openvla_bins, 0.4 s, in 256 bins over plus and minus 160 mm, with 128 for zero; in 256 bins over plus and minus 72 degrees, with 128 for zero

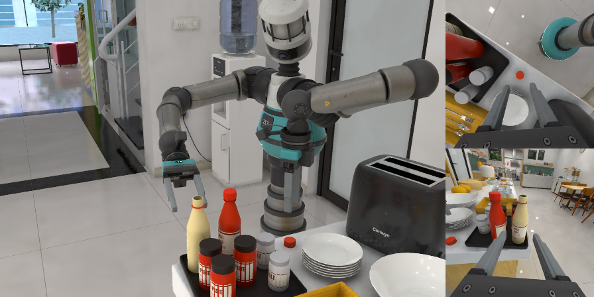R -77 129 1012, 26 62 -74, -96 9 -26, 58. L 160 124 1019, 0 94 33, 45 -30 84, 44. Camera 575, 0 -94 -34

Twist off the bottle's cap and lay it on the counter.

done
